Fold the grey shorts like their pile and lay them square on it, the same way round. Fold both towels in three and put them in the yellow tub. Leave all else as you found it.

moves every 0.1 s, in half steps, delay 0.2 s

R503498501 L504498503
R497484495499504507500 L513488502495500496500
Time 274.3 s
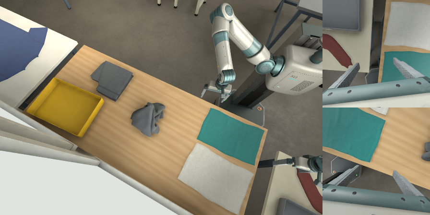C567 R585753375500600500404500526128e582660456 L673742264500600500404500526128e754688290

R490462485500510521500 L526472506490498490500
R482440476498514530500 L541458508486498483500
R480430472500516537500 L548452508485498481500
R478428469500518537500e539436454 L549452507484498479500e502448520
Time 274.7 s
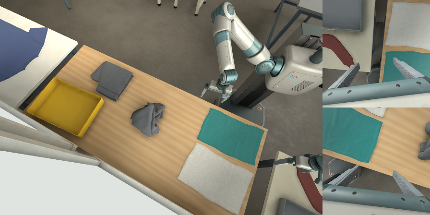C567 R583747372488599500406489532128e585654454 L677738265507600494404508525128e754684291

R477428470500518537500e523458454 L548450508482498480500e500436525
R477428470498518538500e507478458 L546450509482498480500e499424532
R476426472498516538500e507476455 L545448512482498480500e500422537
R477426471498516538500e507478451 L547448511484498479500e497424540
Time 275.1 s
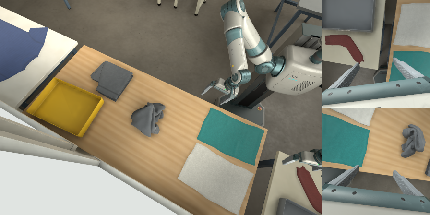C567 R579736368470595503413471540128e590645446 L684731265517597485405520523128e756674295

R477424471498518538500e504482445 L549448510484498479500e494426544
R479426470498518538500e498490442 L549448507484496479500e494428547
R479426470500518537500e496492438 L548450508482498480500e491428550
R483440477499514528500e497496449 L538458507486498483500e491446542
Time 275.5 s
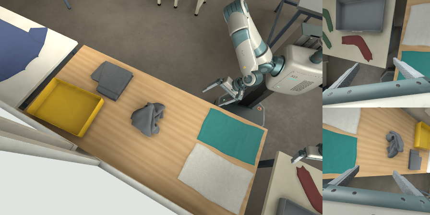C567 R574722362447585507428451550128e591642438 L693721267530592475408535518128e756660302

R492464489500508516500e496498468 L523474505e493470524
hold
R501496502499500503500
R503498501
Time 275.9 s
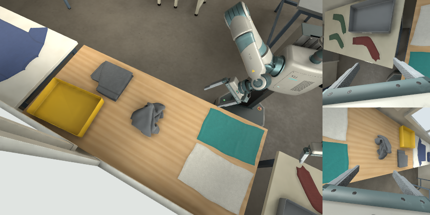C567 R572716360440579510436445553128e591641432 L697717267535589470410541516128e756653307

hold
hold
R504496503 L504498503
R505494504 L506498503
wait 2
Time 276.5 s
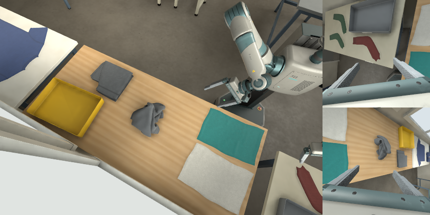C567 R572716360440579510436445553128e591641432 L697717267536589470410541516128e756653307

hold
hold
B500499500
B500495499
L502498504 B499489498
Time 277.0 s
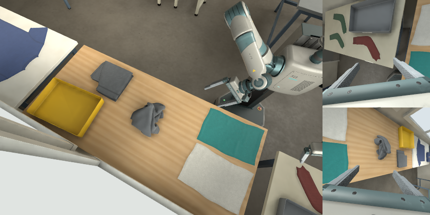C567 R572716360440579510436445553128e591641432 L697717267536589470410541516128e756653307

B498482496
B498475495
B497469494
B497464493
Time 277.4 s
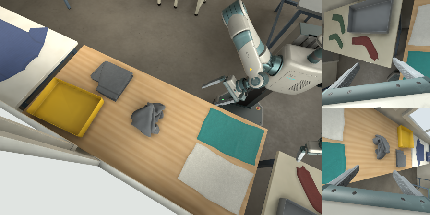C567 R564716365440579511437444554128e585641436 L688717271535589470410541517128e748653310

B496459492
B496454491
B495449490
B495445489
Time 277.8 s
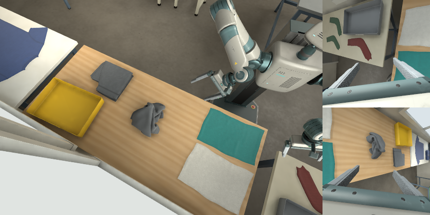C567 R549716373440579512438444555128e570641445 L670717277535589469411541519128e730653315

B495440488
B494437487
B494434487
B493432486
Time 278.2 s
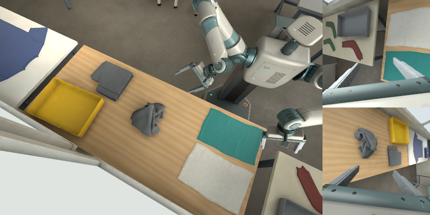C567 R525716388440579514440445557128e548641459 L643717288533589468412541522128e704653324

B493429486
B493428486
B494427486
B493426485
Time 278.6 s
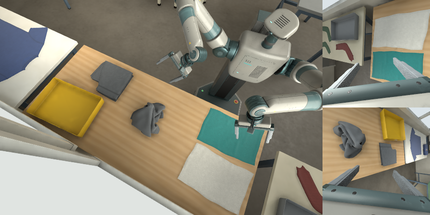C567 R496716407441579516442445560128e522641477 L610717302532589467413541525128e673653335

B493426485
R504498503 B493427485
B493429485
B493431486
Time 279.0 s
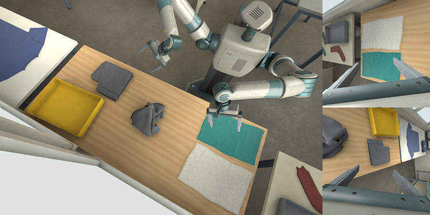C567 R464716431442579519445445563128e496641497 L572717320531589465414541530128e641653349

B494433487
B494436487
B494439488
B495443489
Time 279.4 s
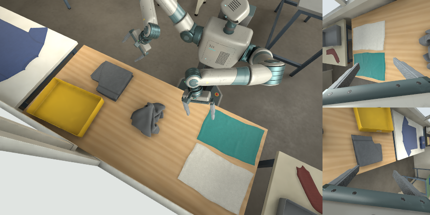C567 R439716451443579521447445565128e473641516 L543717336529589464415541533128e612653362

B496447490
B496451490
B496456491
B496462492
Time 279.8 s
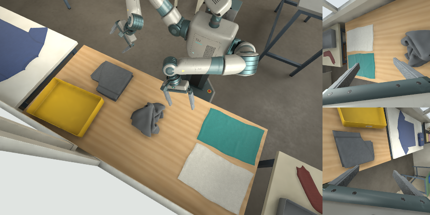C567 R422716465443579523449445566128e456641532 L523717348528589463416541535128e590653374

B497468494
B498473495
B499479496
B499486497
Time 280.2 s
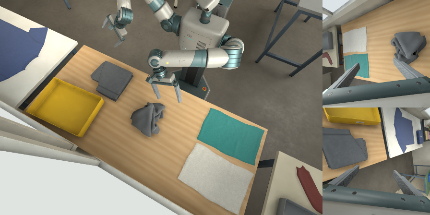C567 R408716477444579524450445567128e445641542 L507717358528589463417541537128e576653382

B499492498
hold
hold
hold
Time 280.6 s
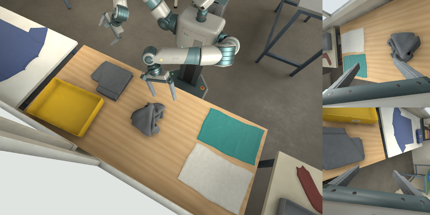C567 R406716479444579524451445567128e441641545 L504717360527589463417541537128e571653384

hold
hold
hold
hold
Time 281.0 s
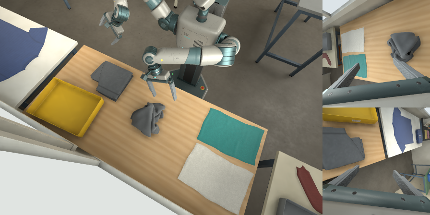C567 R406716479444579524451445567128e441641545 L504717360527589463417541537128e571653384

hold
hold
B507500500
B520500501
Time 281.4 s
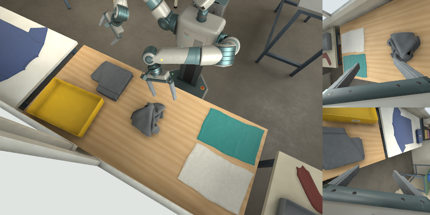C567 R406716479444579524451445567128e441641545 L504717360527589463417541537128e571653384

B533500501
B541500502
B540500502
B532500501
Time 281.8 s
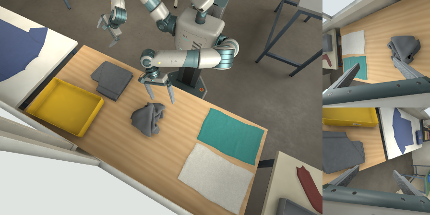C567 R400716469444579524451445567128e435641534 L499717349527589463417541537128e566653374

B517500500
hold
hold
hold
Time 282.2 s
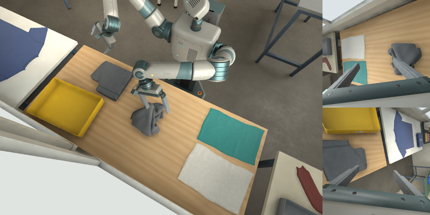C567 R396716461444579524451445567128e431641528 L495717342528589463417541537128e562652367

hold
hold
hold
hold
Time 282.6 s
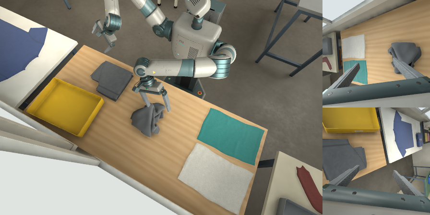C567 R396716461444579524450445567128e431641527 L495718341528589463417541537128e562653367

hold
hold
hold
hold
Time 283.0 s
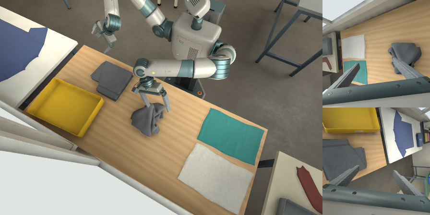C567 R396716461444579524451445567128e431641527 L495717342528589463417541537128e562653367

L531520503507514501492
L558540507513528502484
L584558509518538504500
L591562508521540505492
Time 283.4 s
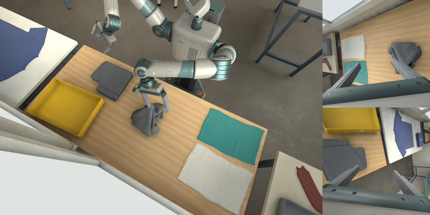C567 R396716461444579524450445567128e431641527 L499720342525590464419540543112e567653363

L589562508523540504500
L585562510523540504492e613538448
L585562513523540504500e611544453
L586562512523542504492e612548459
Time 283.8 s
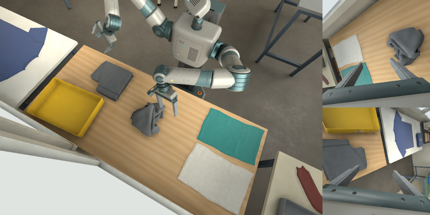C567 R396716461444579524450445567128e431641527 L515732343514595471434531569096e588658352

L590562510522542502500
L590562510522542502492
L590562510522540502500
L589562513523540504492
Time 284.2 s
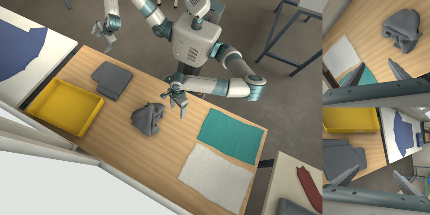C567 R396716461444579524450445567128e431641527 L528742344507598479451522584080e607667346

L589562513522540502500
L589560513522540502492
L589560513522540502500
L585556510520538503500e597560506
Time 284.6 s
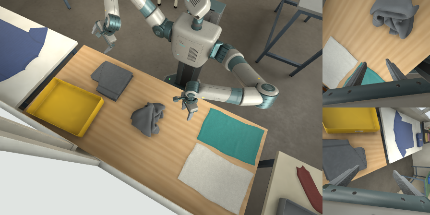C567 R396716461444579524450445567128e431641527 L543753346502600491473509596064e626679342

L562540509514528501500
L532520505
hold
L501500502500500500500
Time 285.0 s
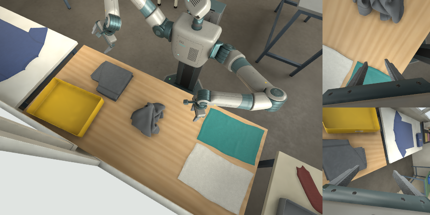C567 R397716461444579524451445567128e431641527 L555761347500600500491500600064e639687343

hold
hold
hold
hold
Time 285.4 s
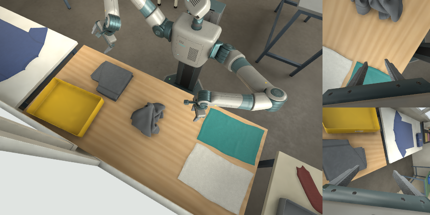C567 R396716461444579524451445567128e431641527 L555761347500600500491500600064e640687343

R500500504499500498500
R500504504496500497500
R498506505494502494500
R498510505493502492500
R498512508492502490500
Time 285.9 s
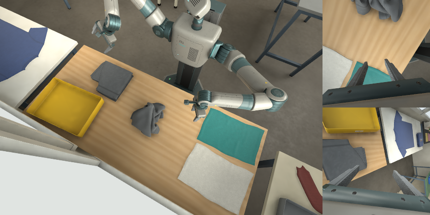C567 R396717461445580523450446567128e431643529 L555761347500600500491500600064e640687343

R496518509490502490500
R496520509488504486500
R497524506487504484500e481534531
R496526505485502481500e481538531
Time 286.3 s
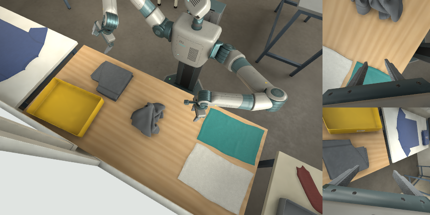C567 R395720462450585519448454571128e428647534 L555761347500600500491500600064e640687343

R496530502483502482500
R497532499481502478500
R501536497479502477500
R501538493478500476500e471570539
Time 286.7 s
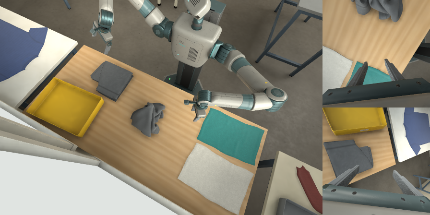C567 R395725463461591511444467576128e424655540 L555761347500600500491500600064e640687343

R502540487475500475500e470574537
R505542479474498473500e469580531
R510544472473498471500e465588528
R512544464472496470500e464596522
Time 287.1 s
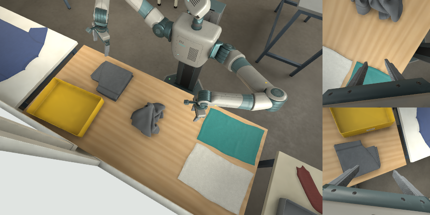C567 R394731461473596499441484579128e419668547 L555761347500600500491500600064e640687343

R515544457471494468500e464598513
R520542448468492467500
R524540439467490468500
R528536430467488468500e463616491
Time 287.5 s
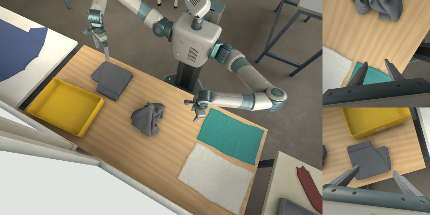C567 R396739454491598482438509578128e413685551 L555761347500600500491500600064e640687343

R535532422467488468500e462620477
R541528412467486468500e463620466
R546520404464484467500e465616453
R553512396464482467500e468616442 Le497500499
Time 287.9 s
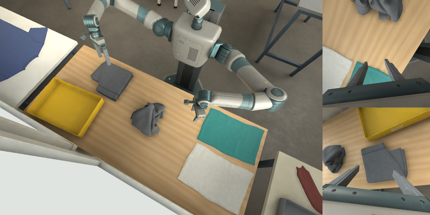C567 R400745442511592462438536569128e407705548 L555761347500600500491500600064e640687343

R559504391463480470500e471616429
R566494382463478470500e472608415
R574486377464476472500e476602406
R582476375464476472500e480592392
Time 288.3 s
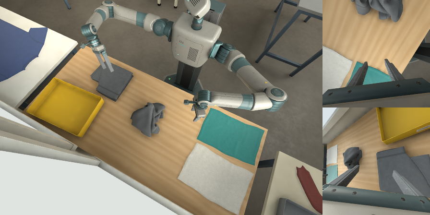C567 R408748424532578446440561552128e402724538 L555761347500600500491500600064e639687343

R591468375467476473500e485584385
R598460374468474474500e489572376
R603454375469472476500e494560364
R609450379469470481500e500550359
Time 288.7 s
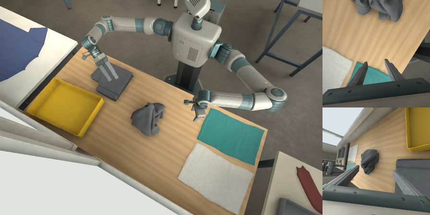C567 R422744402552559439446579529128e398738518 L555761347500600500491500600064e639687343

R614452383472470486500e506536356
R620460389475468491500e512522350
R622472394478466498500e518510349
R625486400481464506500e524498348
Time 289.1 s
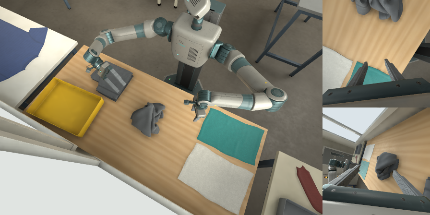C567 R442736378571541442452587502128e398745494 L555761347500600500491500600064e640687343

R626504406484462516500e531486349
R624520414485460526500e537470350
R619534421486460533500e542460356 L501498502
R613544432487458539500e548450362
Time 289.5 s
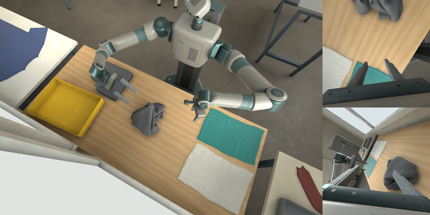C567 R463736361580541456448583482128e402743468 L555761347500600500491500600064e640687343

R605552438489458542500e553440368
R597554447489458547500e559434374
R585554456490458549500e564430383
R573550462491458550500e569428392
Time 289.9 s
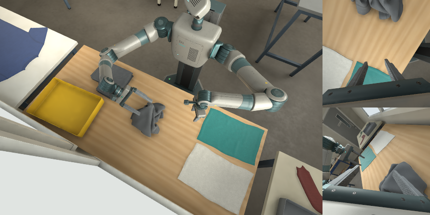C567 R479743350578555471438570464128e410734445 L555761347500600500491500600064e639687343

R560544467491460550500e570424403
R545540471491462550500e569420414
R534534475492464548500e570420423 Le495500498
R523528476494464547500e574424430
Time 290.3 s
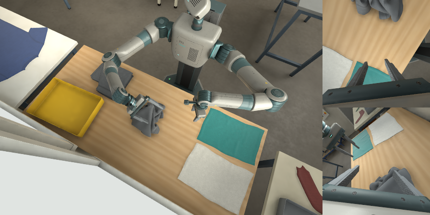C567 R493753342562577488432546443128e421721428 L555761347500600500491500600064e640687343

R515522478495466546500e574428439
R507514480494470544500e570430448
R499508482495474541500e566438455
R494502485496476539500e562440464
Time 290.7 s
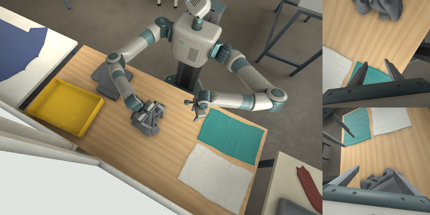C567 R496757337541591496436526428128e433708417 L555761347500600500491500600064e640687343

R490500485497478536500e561446466
R488496486498480533500e559452470
R487492489497482531500e553456476
R487490489497484529500e549464480
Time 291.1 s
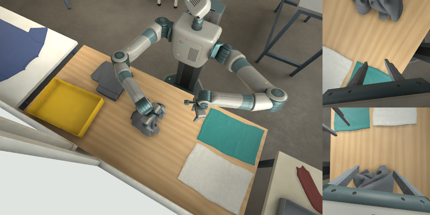C567 R495758334523597499442513420128e443698411 L555761347500600500491500600064e640687343

R486488492499488523500e542470484
R489488492499490519500e537478484
R491490496499492514500e528482489
R492492498500494512500
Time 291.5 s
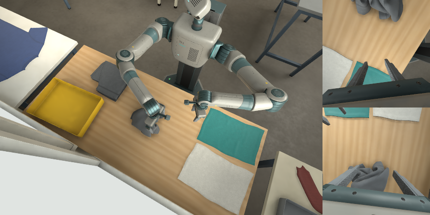C567 R493756332506600500448503415128e450692408 L555761347500600500491500600064e639686343

R494494501499496507500
R496496502
hold
hold
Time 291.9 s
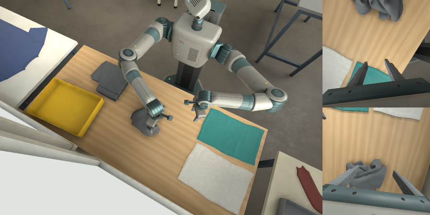C567 R492756331501600500451501413128e452690407 L555761347500600500491500600064e639687343

hold
hold
R497498504
R496498505
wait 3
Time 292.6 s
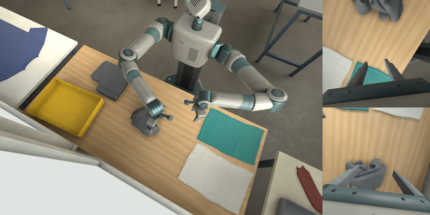C567 R491756331500600500451500413128e452690408 L555761347500600500491500600064e640687343

R501538502500500500484
R504576500500500500468
R506610499e502562483
R505614497498500501483
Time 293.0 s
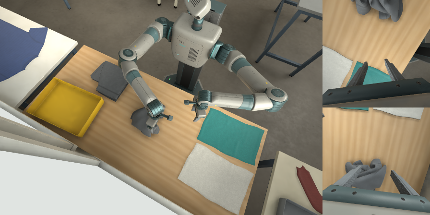C567 R491761331500600500451500413096e451693407 L555761347500600500491500600064e640687343

R506614499
R505610502
R505590502
R501566502
